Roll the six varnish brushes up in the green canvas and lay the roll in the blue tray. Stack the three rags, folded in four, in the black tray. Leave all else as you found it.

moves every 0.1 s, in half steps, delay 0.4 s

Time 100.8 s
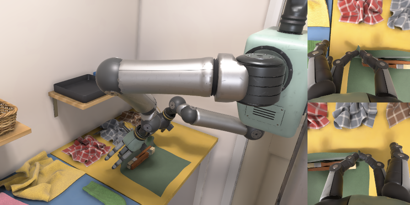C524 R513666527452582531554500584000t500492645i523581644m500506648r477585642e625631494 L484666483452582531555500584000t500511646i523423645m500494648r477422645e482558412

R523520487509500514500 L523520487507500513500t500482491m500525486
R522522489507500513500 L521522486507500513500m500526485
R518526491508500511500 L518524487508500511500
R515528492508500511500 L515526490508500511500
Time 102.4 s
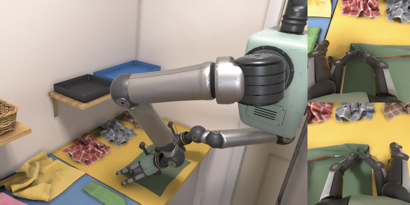C524 R523679520433561543554500584000t500492645i523581644m500506648r477585642e648629487 L495679476434561543555500584000t500511646i523423645m500494647r477422645e489569426

hold
hold
hold
hold
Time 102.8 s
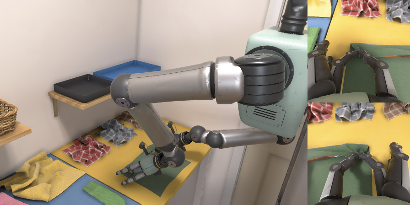C524 R523679520433561543554500584000t500492645i523581644m500506648r477585642e648629487 L495679476434561543555500584000t500511646i523423645m500494647r477422645e489569426

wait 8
Rt500513493i500502499m500476486r500502498 Lt500484492i500497499m500523487r500498499
Rt500504497i500510494m500489493r500508495 Lt500493495i500488494m500510493r500488493
Rt500494500i500514492m500504498r500510493 Lt500503498i500479487m500496498r500486492
Rt500491501i500518487m500510499r500515489 Lt500507499i500481488m500490499r500478486
Rt500490501i500515489m500510499 Lt500507500i500487491m500488501
Rr500509492 Lt500506501i500492494m500491502r500489491
Rt500496500m500503500r500504496 Lt500505501m500497501
Rt500499500r500503497 Lr500497497
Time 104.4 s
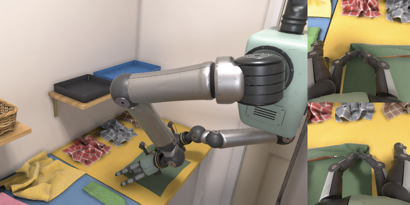C524 R524679520434561543554500584003t500488644i523593637m500509646r477594637e648629487 L494679476434561543555500584003t500513644i523405635m500492645r477408638e489569426

Rr500502498
Rt500501500r500502498
Rr500503498 Lt500501500
Lt500499500
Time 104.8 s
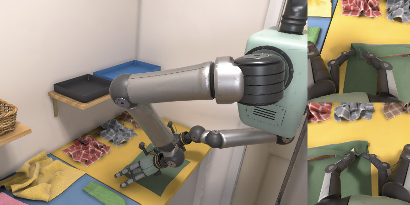C524 R524679520434561543554500584017t500482645i523602629m500516646r477598633e648629487 L494679476434562543554500584017t500518645i523399630m500484647r477401632e489570425

Lr500496496
Rr500503497
Lt500499500
hold
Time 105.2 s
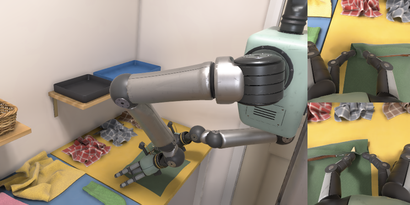C524 R524679520434561543554500584016t500482645i523603629m500516646r477600632e648629487 L494679476434562543554500584017t500519645i523399630m500484647r477400632e489570425

hold
hold
hold
hold
hold
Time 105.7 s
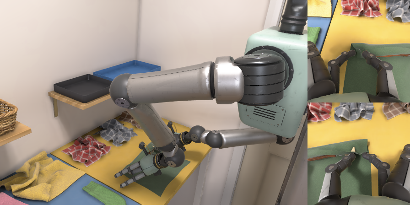C524 R524679520434561543554500584016t500482645i523603629m500516646r477602629e648629487 L494679476434562543554500584016t500518645i523399630m500484647r477400632e489570425

hold
R505498498 L504498497
R507496495 L507496495
R511494492 L511494492
R515490490498500499500 L515490490
R516484491496500495500 L515484485497500496500
R515476492494500490500 L510476485494500490500
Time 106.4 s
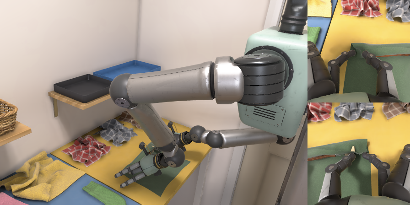C524 R524679520434561543554500584016t500482645i523603629m500516646r477603629e649629487 L495679476434562543555500584016t500518645i523399630m500484647r477400632e489569425

R510464494491502484500e481504497 L504464484489500483500
R506454494486502479500 L499456484486500479500
R503452495485500476500 L495456484487500477500
R503456495484500478500 L494456486486500479500
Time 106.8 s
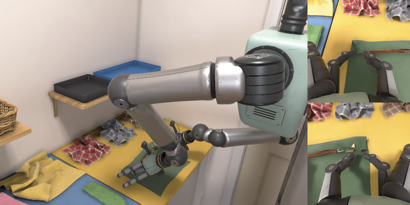C524 R527676518436565541554500584016t500482645i523603629m500516646r477603629e651628485 L498675473436565541555500584016t500518645i523399630m500484647r477400632e487568420

R503468495488500485500 L495466488490500485500e506526438
R503478499492500489500 L497478494494500490500e504512466
R502490501 L500490500496500495500
hold
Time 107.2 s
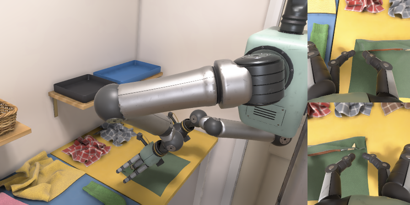C524 R529667517448578534555500584016t500482645i523603629m500516646r477603629e641630485 L497667470448578534555500584016t500518645i523399630m500484647r477400632e483571396

hold
L503498499
Lm500499500r500498498
Lt500508503i500502502m500492503r500501501
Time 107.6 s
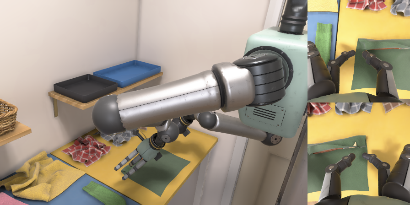C524 R529664517452582531555500584016t500482645i523603629m500516646r477603629e635631486 L496664469452582531555500584016t500518645i523399630m500484647r477400632e484573392

Lt500523505i500511508m500474505r500510507
Lt500546503i500517512m500455503r500515510
Lt500548499i500523513m500453498r500521512
Lt500541495i500519509m500464495r500518509
hold
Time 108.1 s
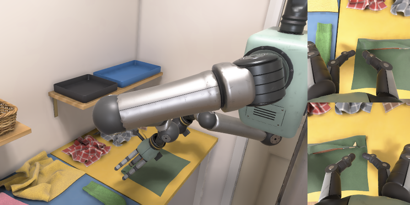C524 R529664517452582532555500584016t500482645i523603629m500516646r477603629e635631486 L496664469452582531554500584023t500521646i523400631m500480648r477402633e484573392

Li500505502
hold
Lt500500499i500503501m500501499r500502500
L503498504501496498500t500496499i500507500m500505499r500505500
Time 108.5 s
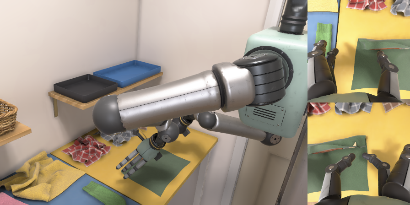C524 R529664517452582532555500584016t500482645i523603629m500516646r477603629e635631486 L496664469452582531554500584119t500568648i523423645m500431649r477423645e484573392

R504498502 L502496505504490497500t500492500i500510501m500508500r500508500
R507498504498500499500 L502496510506482494500t500490500i500511500m500509500r500510500
R507498504 L501496516505476491500t500490500i500510500m500510500r500511500
R508498506498500499500 L501496519506472489500t500492500i500510500m500511500r500511500
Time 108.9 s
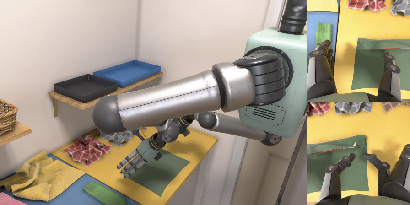C524 R529664517452582532555500584016t500482645i523603629m500516646r477603629e635631486 L496664469452582531554500584126t500574645i523427647m500428647r477427647e484573393

R510498507499500497500 L500496521508470489500t500493499i500510499m500510499r500511499
R510498507499500497500 L500496521508468489500t500494500i500511500m500511500r500511500e504504539
R509496509497500496500 L500496521507468488500t500494500i500511500m500511500r500511500e500488547
R512496511497500496500 L500496521507470488500t500493500i500511500m500511500r500511500e498480546
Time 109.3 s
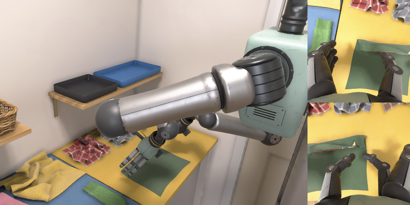C524 R529664518452582531555500584016t500482645i523603629m500516646r477603629e635631487 L496663471452583528544495590109t500565646i523439647m500438647r477438647e485577395

R514496512497500496500 L500496521507470488500t500491500i500511500m500512500r500512500e497478544
R515496515497500496500 L500494521508468489500t500491500i500510500m500510500r500510500e497476539
R516496517496500495500 L500494521508468489500t500490499i500505500m500505500r500505500e499478536
R518496517497500494500 L501496519507470488500t500490499i500504500m500504500r500504500e498474533
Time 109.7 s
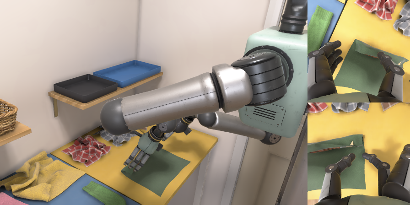C524 R531663520455584530555500584016t500482645i523603629m500516646r477603629e635631489 L496663476455586521518485597087t500557646i523453647m500452647r477452647e486577406

R518496517497500494500 L499496520507470488500t500490500r500502500e498472533
R516496517496500495500 L499496520508468489500t500501500m500501500r500501500e498474529
R516496517496500495500 L501496519508470489500t500495500i500504500m500504500r500504500e500476525
R516494517497500494500e498488580 L500494518507470486500t500498500i500501500m500501500r500501500e499474522
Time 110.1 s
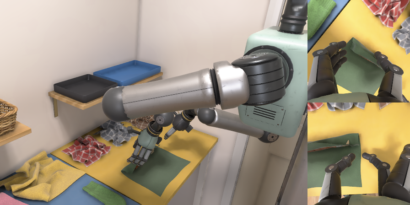C524 R534663523457586528555500584016t500482645i523603629m500516646r477603629e634631494 L495662480458589516493479597068t500548645i523462647m500462647r477462647e486572414

R518496517497500494500e503486592 L499494520507470486500t500495500i500499500e499474522
R519496519497500494500e507486567 L500494521508470489500i500500499m500501500r500501500e500476521
R517494518495500493500e508488545 L500494518508470489500t500497500i500499500m500499500r500499500e501480519
R517494516e508492527 L500496518508470489500e502490513
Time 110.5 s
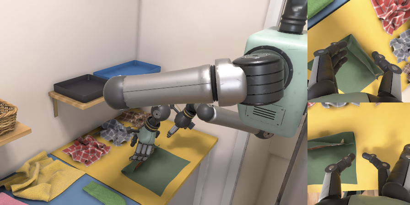C524 R538662527461588525555500584016t500482645i523603629m500516646r477603629e634630506 L495662484463592512468475591060t500542645i523465647m500465647r477465647e486566420

R516496513496500495500e508496515 L498496517508470489500
R515496510496500495500e506498506 L500496518507470486500
R514496512497500496500e506498501 L498496517507470486500
R512496511497500496500e505500498 L497496519508468489500
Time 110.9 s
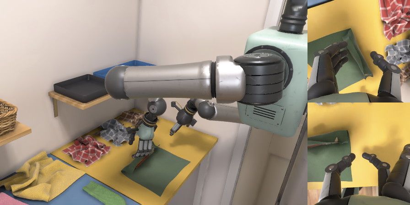C524 R542662532465591523555500584016t500482645i523603629m500516646r477603629e636627518 L495661489469595510445474579056t500539645i523465646m500465647r477465647e486562424

R510496507497500496500e505500498 L499498520508470489500
R510496507499500497500e505500496 L498504529505474487500
R509498505499500497500e504502493 L496514537499480484500
R506498506499500497500e502502492 L493524548496488482500
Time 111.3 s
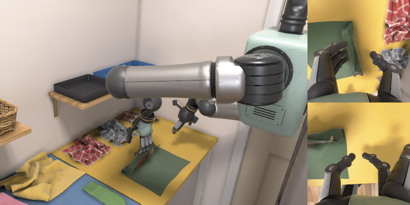C524 R545662534468593520555500584016t500482645i523603629m500516646r477603629e639627519 L494661493476597509426476563056t500538645i523464647m500464647r477464647e487564424

R507498504 L492534554494496481500
R505498503 L494528542494500486500
R504498502500500500500e499504486 L498516526495500493500
Re498504487 L499506511
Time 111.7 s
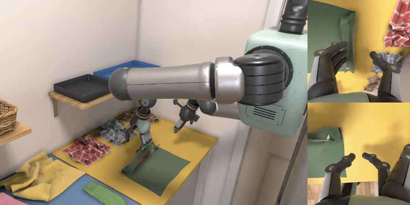C524 R546662536471594519555500584016t500482645i523603629m500516646r477603629e640627519 L493663501486599507414484548056t500538645i523464647m500464647r477464647e490566431

L500502500500500500500
R500496496500500500500
L501498498
R501498498
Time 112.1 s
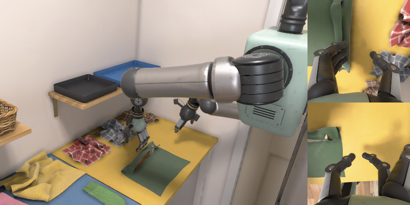C524 R547662537471594519555500584016t500482645i523603629m500516646r477603629e641627517 L492669509495600502412494547056t500538645i523464647m500464647r477464647e496568440

hold
hold
hold
R500498496
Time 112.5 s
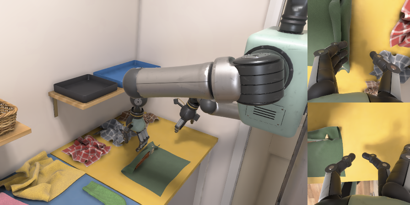C524 R547661537471594519555500584016t500482645i523603629m500516646r477603629e641627517 L492669509495600502412494547056t500538645i523464647m500464647r477464647e497568440

hold
hold
hold
L499502497501500498500
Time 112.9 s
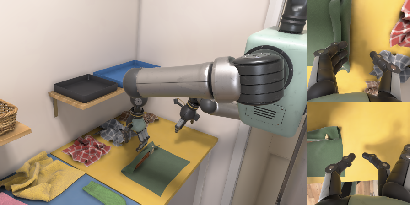C524 R547661537471594519555500584016t500482645i523603629m500516646r477603629e641627517 L492669509495600502412494547056t500538645i523464647m500464647r477464647e497568440

L498506499499500497500
L498512499499500497500
L497514501499500497500
L498516499497500496500
L501514498497500496500
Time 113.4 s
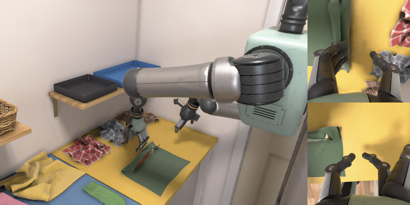C524 R547661537471594519555500584016t500482645i523603629m500516646r477603629e641627517 L492670509496600502412495547056t500538645i523464647m500464647r477464647e497569441

L505514496497500496500
L510510494497500496500
L515506490498500495500
L515502488498500495500
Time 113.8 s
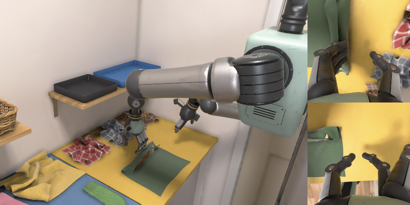C524 R547661537471594519555500584016t500482645i523603629m500516646r477603629e641627517 L491674510499600500412499547056t500538645i523464647m500464647r477464647e499571443

L515500488498500495500
L517500489498500495500
L517500489497500496500
L517500489496500495500
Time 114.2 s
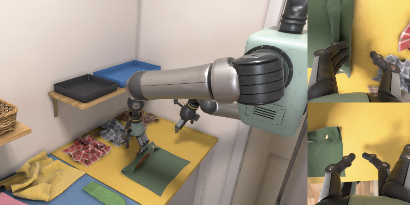C524 R547661537471594519555500584016t500482645i523603629m500516646r477603629e641627517 L494675508502600499412503547056t500538645i523464647m500464647r477464647e500572443

L517500489497500494500
L517500489498500495500
L515502488498500495500
L515506490498500495500
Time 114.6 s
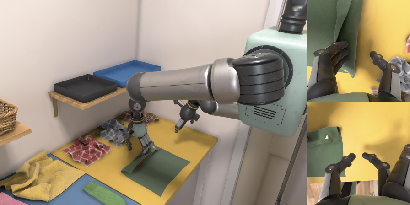C524 R547661537471594519555500584016t500482645i523603629m500516646r477603629e641627517 L497676506506600496412507547056t500538645i523464647m500464647r477464647e500573443

L514510491497500496500
L514512491497500496500
L510514494
L505514496502500501500
